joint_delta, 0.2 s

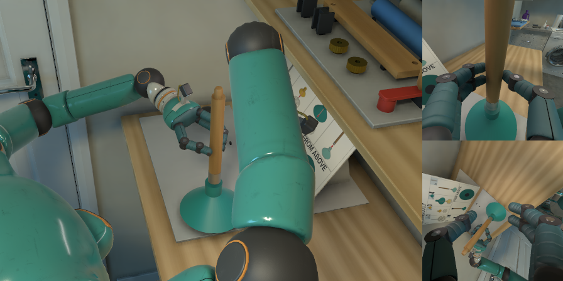R joints -10 145 65 99 129 -83 -143, 417 -162 394, 36 9 -93, -89 -27 -37, 50, tips 0 -34 146, 12 33 147, -12 33 147. L joints 54 54 -22 101 126 -56 34, 493 66 210, 5 -98 -19, -100 -5 -1, 22, tips 0 22 144, 12 -16 146, -12 -16 146. Torso joints 453. Base. Camera -92 -597 944, 51 59 -63, 77 -63 3

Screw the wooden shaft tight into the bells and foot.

R515370469632478617674531t500483500i500517500m500517500 L498499499500498499498487t500500500i500500500m500500500 B500500500
